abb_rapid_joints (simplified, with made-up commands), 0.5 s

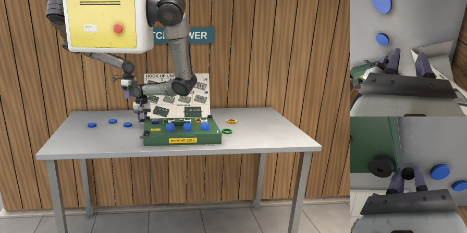R joints 27 9 -71 75 29 -78 38, 384 9 48, 1 0 -100, -40 92 0, 26. L joints 64 26 -103 84 68 -64 -39, 499 120 158, 0 0 -100, 97 -24 0, 38. Torso joints 602. Base. Camera -1127 -470 614, 93 17 -33, 19 -98 0
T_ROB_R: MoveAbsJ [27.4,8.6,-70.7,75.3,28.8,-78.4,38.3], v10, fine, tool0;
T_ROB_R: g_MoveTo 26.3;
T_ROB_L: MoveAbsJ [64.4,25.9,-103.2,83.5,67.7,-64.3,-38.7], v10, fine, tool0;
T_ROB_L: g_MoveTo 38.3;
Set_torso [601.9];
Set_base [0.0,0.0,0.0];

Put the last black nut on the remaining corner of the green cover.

T_ROB_R: MoveAbsJ [27.7,19.0,-69.1,95.8,32.3,-88.9,39.0], v200, fine, tool0;
T_ROB_R: g_MoveTo 0.3;
T_ROB_L: MoveAbsJ [64.3,25.9,-103.2,83.5,67.6,-64.3,-38.6], v10, fine, tool0;
Set_base [-0.1,0.0,0.0];
